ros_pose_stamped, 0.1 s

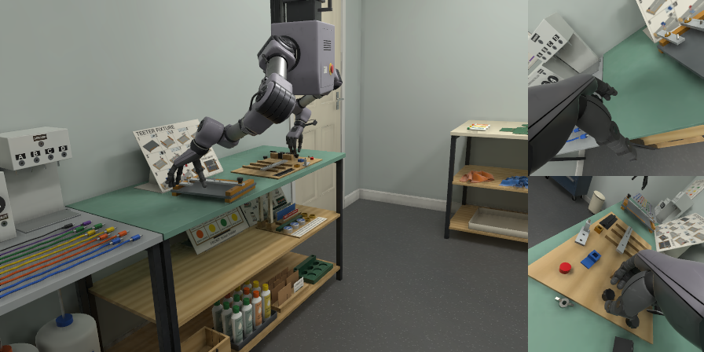R 228 -604 48, 0 0 -100, 26 97 0, 31, tips 15 24 124, 23 70 125, 5 70 125, -11 40 66, -27 37 59. L 320 390 133, 0 0 -100, -100 0 0, 96, tips 15 12 123, 26 -105 124, 5 -106 125, -16 -106 122, -40 -102 103. Base. Camera -467 1658 541, 36 -90 -26, -93 -36 -4
right_pose: {position: {x: 0.2276, y: -0.6040, z: 0.0477}, orientation: {x: -0.131, y: -0.991, z: 0.000, w: 0.001}}
right_gripper: {position: 0.0313}
right_thumb: {thumb_x: 0.0147, thumb_y: 0.0237, thumb_z: 0.1244}
right_index: {index_x: 0.0225, index_y: 0.0699, index_z: 0.1250}
right_middle: {middle_x: 0.0050, middle_y: 0.0699, middle_z: 0.1252}
right_ring: {ring_x: -0.0113, ring_y: 0.0399, ring_z: 0.0663}
right_little: {little_x: -0.0270, little_y: 0.0375, little_z: 0.0592}
left_pose: {position: {x: 0.3205, y: 0.3899, z: 0.1333}, orientation: {x: -0.707, y: 0.707, z: 0.000, w: 0.000}}
left_gripper: {position: 0.0960}
left_thumb: {thumb_x: 0.0150, thumb_y: 0.0120, thumb_z: 0.1231}
left_index: {index_x: 0.0259, index_y: -0.1054, index_z: 0.1244}
left_middle: {middle_x: 0.0050, middle_y: -0.1062, middle_z: 0.1253}
left_ring: {ring_x: -0.0161, ring_y: -0.1063, ring_z: 0.1217}
left_little: {little_x: -0.0397, little_y: -0.1020, little_z: 0.1032}
base: {forward: 0.0000, left: 0.0000, turn_left: 0.000}

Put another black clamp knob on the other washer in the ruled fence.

right_pose: {position: {x: 0.2276, y: -0.6026, z: 0.0286}, orientation: {x: -0.132, y: -0.991, z: 0.002, w: 0.000}}
right_gripper: {position: 0.0310}
right_thumb: {thumb_x: 0.0148, thumb_y: 0.0237, thumb_z: 0.1244}
right_index: {index_x: 0.0225, index_y: 0.0700, index_z: 0.1250}
right_middle: {middle_x: 0.0050, middle_y: 0.0694, middle_z: 0.1253}
right_ring: {ring_x: -0.0115, ring_y: 0.0402, ring_z: 0.0658}
right_little: {little_x: -0.0273, little_y: 0.0377, little_z: 0.0593}
left_pose: {position: {x: 0.3204, y: 0.3897, z: 0.1334}, orientation: {x: -0.707, y: 0.707, z: 0.000, w: 0.000}}
base: {forward: 0.0000, left: -0.0001, turn_left: 0.000}
